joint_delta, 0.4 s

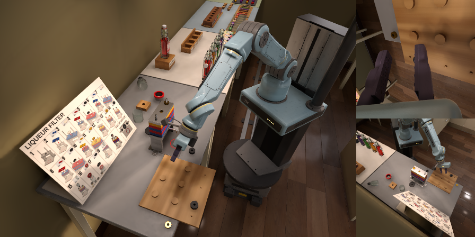R joints -9 48 9 79 -23 22 -109, 758 174 999, 56 14 -82, -59 -62 -52, 31. Torso joints 560. Base. Camera 1024 636 1689, -37 -62 -69, -87 50 1

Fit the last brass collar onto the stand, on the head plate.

R396600429385366434415511 B500500500
